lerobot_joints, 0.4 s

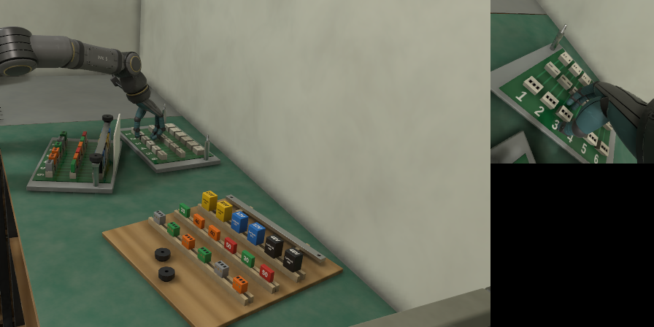R joints -156 -67 -120 65 -70 53 34, 640 75 42, -20 -1 -98, 98 6 -20, 34, tips 12 16 104, 20 63 105, 5 63 105. Torso joints 504. Base. Camera 202 -1286 590, 45 80 -39, 89 -45 11
{"j1.pos": -156.3, "j2.pos": -67.3, "j3.pos": -120.3, "j4.pos": 65.3, "j5.pos": -69.8, "j6.pos": 52.9, "j7.pos": 33.5, "grip.pos": 42, "thumb_x.pos": 12.2, "thumb_y.pos": 16.4, "thumb_z.pos": 104.4, "index_x.pos": 19.9, "index_y.pos": 62.9, "index_z.pos": 105.5, "middle_x.pos": 5.4, "middle_y.pos": 62.5, "middle_z.pos": 105.1, "t1.pos": 503.8, "forward.pos": 0.0, "left.pos": 0.0, "turn_left.pos": 0.0}

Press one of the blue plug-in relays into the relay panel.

{"j1.pos": -142.1, "j2.pos": -63.2, "j3.pos": -114.5, "j4.pos": 70.7, "j5.pos": -67.8, "j6.pos": 47.5, "j7.pos": 23.0, "grip.pos": 44, "thumb_x.pos": 12.4, "thumb_y.pos": 15.8, "thumb_z.pos": 104.4, "index_x.pos": 19.8, "index_y.pos": 64.3, "index_z.pos": 105.5, "middle_x.pos": 5.4, "middle_y.pos": 62.9, "middle_z.pos": 105.1, "t1.pos": 503.8, "forward.pos": -0.2, "left.pos": 0.0, "turn_left.pos": 0.0}
